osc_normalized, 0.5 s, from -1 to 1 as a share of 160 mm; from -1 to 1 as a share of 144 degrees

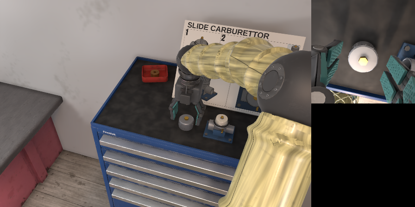R 782 -208 54, 0 0 -100, -20 -98 0, 76. Base. Camera 66 -205 762, 73 11 -68, 13 -99 -1

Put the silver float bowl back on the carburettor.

[0.001, 0.000, -0.153, 0.000, 0.000, 0.000, -0.36, 0.000, 0.000, 0.000]
